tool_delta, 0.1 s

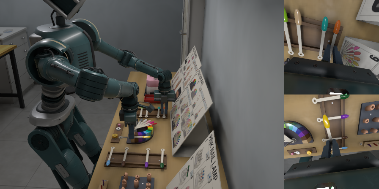R -52 664 1059, 1 100 0, 2 0 -100, 8. L 112 755 1443, 1 100 1, 100 -1 -9, 10. Base. Camera 781, 0 41 91, 100 1 0

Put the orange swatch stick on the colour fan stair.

R500500500500500500492 L500500500500500500490 B500500500
